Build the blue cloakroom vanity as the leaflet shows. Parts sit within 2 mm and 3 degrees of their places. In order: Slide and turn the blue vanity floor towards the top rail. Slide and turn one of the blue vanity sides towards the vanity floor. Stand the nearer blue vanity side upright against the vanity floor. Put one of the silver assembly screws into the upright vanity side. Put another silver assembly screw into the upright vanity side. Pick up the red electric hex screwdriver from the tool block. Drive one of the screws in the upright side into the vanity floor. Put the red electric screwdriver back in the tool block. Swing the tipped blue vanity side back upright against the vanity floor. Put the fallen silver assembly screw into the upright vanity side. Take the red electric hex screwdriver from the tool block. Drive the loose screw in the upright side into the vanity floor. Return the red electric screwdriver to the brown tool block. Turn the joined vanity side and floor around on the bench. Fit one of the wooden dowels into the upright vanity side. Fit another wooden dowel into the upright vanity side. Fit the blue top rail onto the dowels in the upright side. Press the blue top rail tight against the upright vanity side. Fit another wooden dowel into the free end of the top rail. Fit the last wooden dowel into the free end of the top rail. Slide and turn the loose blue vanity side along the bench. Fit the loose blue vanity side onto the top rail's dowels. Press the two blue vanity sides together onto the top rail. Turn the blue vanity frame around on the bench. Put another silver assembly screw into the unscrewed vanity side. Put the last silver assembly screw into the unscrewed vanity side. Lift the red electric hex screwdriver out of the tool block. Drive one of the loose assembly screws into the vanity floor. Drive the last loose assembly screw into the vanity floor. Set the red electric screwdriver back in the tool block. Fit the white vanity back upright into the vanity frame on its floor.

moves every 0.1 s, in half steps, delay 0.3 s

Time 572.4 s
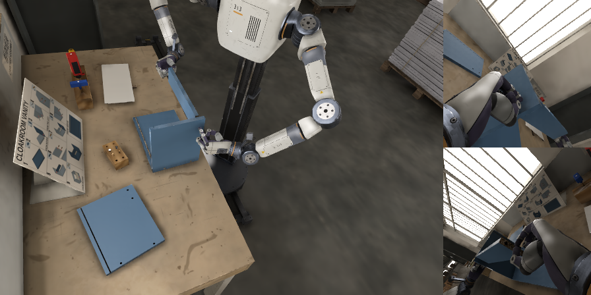C550 R472697521543500410410500457000t518537607i519550608m506543574r490540566l479539560e443636611 L513696435434494575575499566000t521456580i518452625m506456575r490460566l477461560e623649427

R503500493t501502498i501497498m500500497r500500497l500500497
Rt500502498
R501500497m500500497r500500497
Rm500500497r500501498l500501498
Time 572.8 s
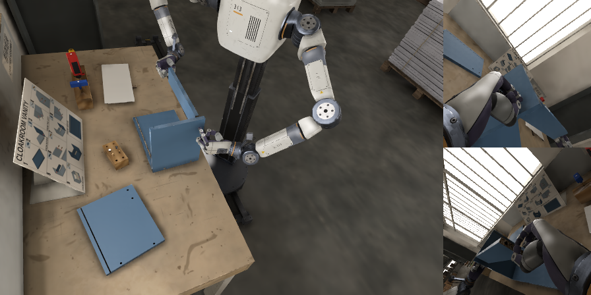C550 R472697521543500410410500457000t518540607i519551608m506543574r490540566l479539560e443636611 L513696435434494575575499566000t521456580i518452625m506456575r490460566l477461560e623649427

Rr500501498
Rt500502499i500499499m500500498r500501498
R502500499l501500499 L498500501
R504500495 L497500502
R505500490 L496500505499500498500
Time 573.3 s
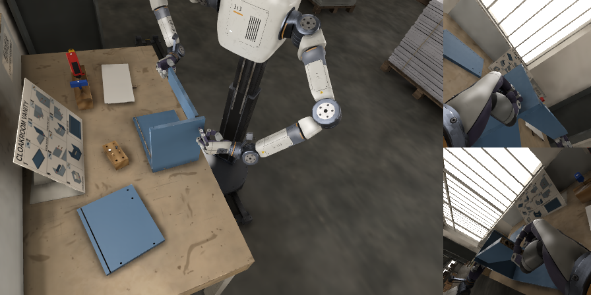C550 R472697520543500410410500457000t517539606i520551608m506544569r490541561l478540556e443637611 L513696435434494575575499566000t521456580i518452625m506456575r490460566l477461560e623649427

R506500487 L497500507
R505500490 L497500507
R503500493
R501500494
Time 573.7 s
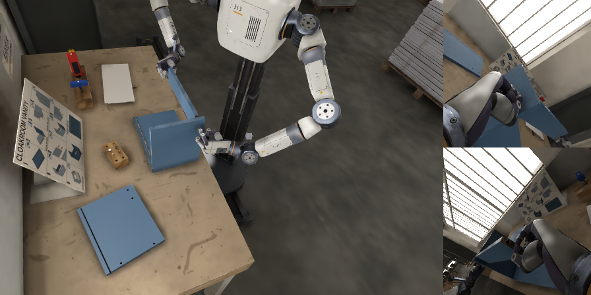C550 R473697519543500410410500457000t517540606i520551608m506544568r490541561l479540555e444638611 L513696436434494575575499566000t521456580i518452625m506456575r490460566l477461560e623649427

R502500496 L499500503
R506500494 L499500506
R506500491t502512492i502489493 L499500506
R507500489t504522483i505480484m500500499 L496500509
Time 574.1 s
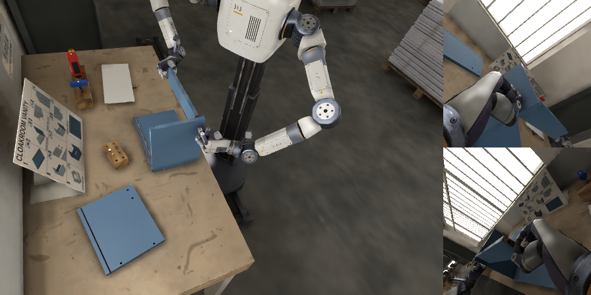C550 R474697518543500410410500457000t517540606i520551607m506544568r490541561l479540555e444639611 L512697437434494575575499566000t521456580i518452625m506456575r490460566l477461560e623649427

R509498487t505528477i506475478m500500497r500501498l500501498 L496500512i499500500
R510498486i506476478r500500497 L495500515
R513498483m500500497r499501497l500500498 L495502518
R513500480m500501498r499501498l500501498 L494502520
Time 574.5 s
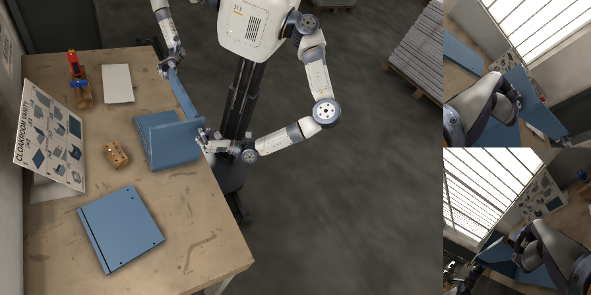C550 R474697517542500409409500458000t517541605i520550606m506544567r490541560l479541554e444639611 L512696437433495574574499567000t521456580i517452625m506456575r490460566l477461560e623649427

R513498480m500501498r500501498 L493502523
R515498479i506475478r500501498 L490502525
R516498476t505525480i506477480m500501498r500501498l500500498 L489502528
R516498476t504521484i505480484m500501497r500501498l500501498 Li500502499
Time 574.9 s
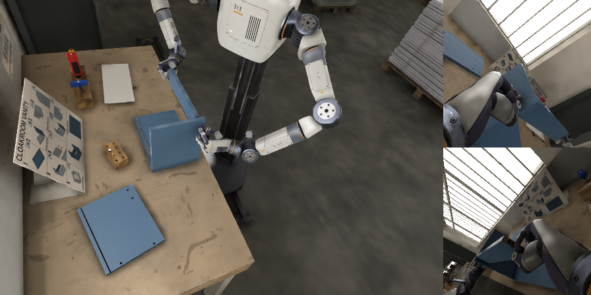C550 R475697517542499409409500458000t517541605i520551606m507545564r490542557l478542552e445640612 L513696437433495574574499568000t521456580i517451625m506456575r490460566l477461560e624649427

R514498477t503517488i504484488r500501498 L489502531
R514498477t502513491i503488491m500501497r500501498l500501498 Li500503499
Rt501508494i502492495r499501498 Li500501500
Rt501504498i501496499m500501498r499501498l499501498 Li500502499
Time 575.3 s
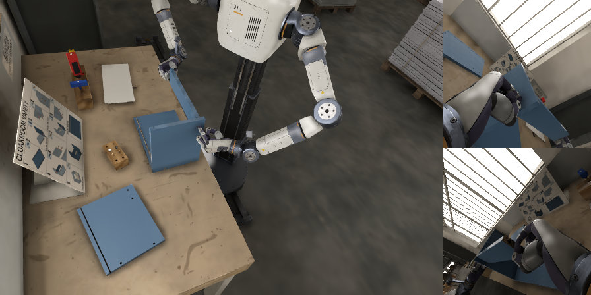C550 R475697516542499409409500458000t517541605i520551606m507546561r490543554l478543550e445641612 L513696437432495573573499568000t521456580i517450625m506456575r490460566l477461560e624649428

Rt500499502i500500503 Li501504499
Rt500499502i500501503m500499503r500500502l501499502 Li500504499
Rt500499502m500498505r500499504l502497504 Li500504499
R514496481t501510496i501492497m500498507r500498506l502497505 L487502532
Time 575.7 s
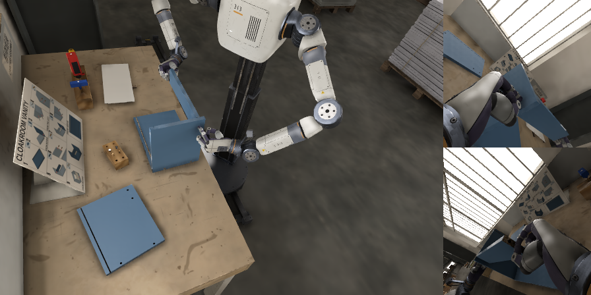C550 R475697515542500409409500458000t518540603i520551604m507546559r490544553l477544548e446641612 L513696437432494573573499568000t521456580i517451625m506456575r490460566l477461560e624649428

Rt504521488i504483490
R513496480t505527482i505478484m500500501r500500501 L486502535i501505498
R514498477i506477484m500501498r500501498l500501499 L485502536
Ri506477483 L484502538
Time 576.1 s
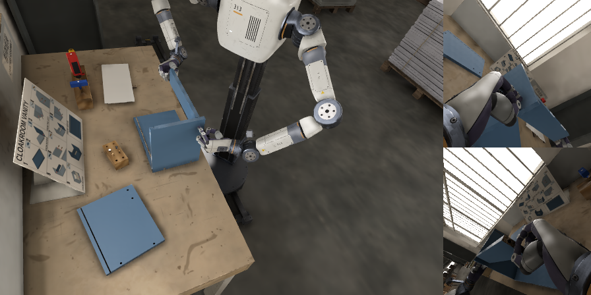C550 R476697515542499409409500458000t518539602i520551603m507544565r490542558l478541553e446641612 L513696437432494573573499568000t521456580i517451625m506456575r490460566l477461560e624649428

R516498476i506476483r500501498
Rt505526482m500500499l500500499 Li500504499
Li501507498
Rt505527482i506475483 Li501505498
Rt504523485i505478486m500501498r500501498l500501498 Li501507497
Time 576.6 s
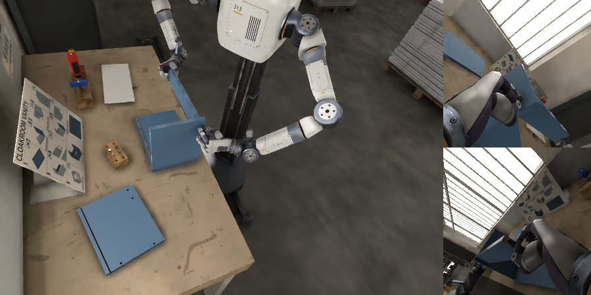C550 R476697515542499409409500458000t518541603i520551604m507545564r490543557l478542551e446642612 L513696437431494572573499569000t521456580i517450625m506456575r490460566l477461560e625649428

Rt503519488i504481489m500501497 Li501505498
R514498477t502515491i503485492r500501498l500501498 L485502536
R513498480t502511495i503489496m500501498r500501498l500501498 L490502533i500504499
R509498485t501507498i501493499m500501498 L493500523
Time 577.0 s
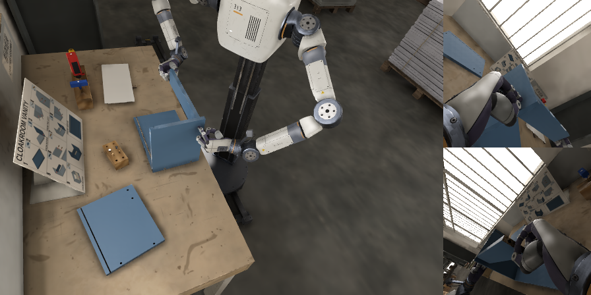C550 R476697515541499409409500459000t518541603i520551604m507546562r490544555l478542550e446642612 L513696437431495572573499569000t521456580i517452624m506456575r490460566l477461560e625649428

R506500491500498500500t500502500i500497501m500501498r499501498l500501499 L497500514
R502500499500500500500t500500502i500500503m500500501r499501500l501500501 L497500507i501506498
R496500512t500500501m500498504r500499503l501498504 L500500500i501507497
R486502523501498502500t500499501i500502502m500499505 L503500498
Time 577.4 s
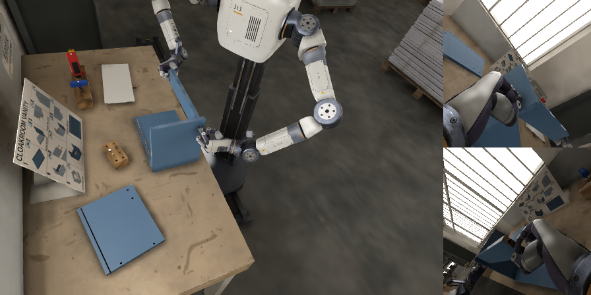C550 R476697515542499409409500458000t518540604i520551605m507547559r490544553l477543548e446641612 L513696437432494573573499568000t521456580i517451625m506456575r490460566l477461560e624649428

R479504530502496506500t500495501i499507501m500498507r500498506l501498506 L504500495
R469510518505492511500t500490501i499513501m500498508r500496506l501497505 L503500493i499496502e495492496
R462516493510486520500t500489502i498513500m500500506r500498508l501498507 Li499495502
R460522471512482526500t500494500m499500506 Li499496502
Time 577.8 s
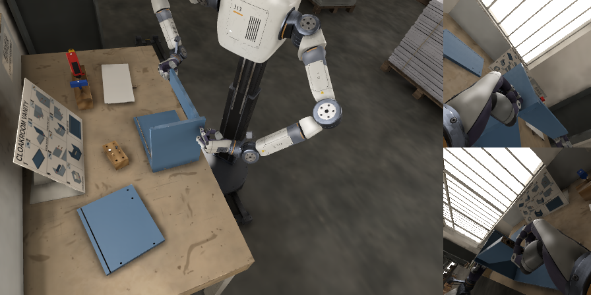C550 R474697518542500409409499458000t517538605i520552607m507545563r490543556l478541551e444638611 L513696436434494575575499566000t521456580i518458622m506456575r490460566l477461560e624649427

R460524459514480529500i499503500m500500505
R459524455515480531500r500500502l500500501
R460522452516482533500m500500501l500500501
R461524449519484533500
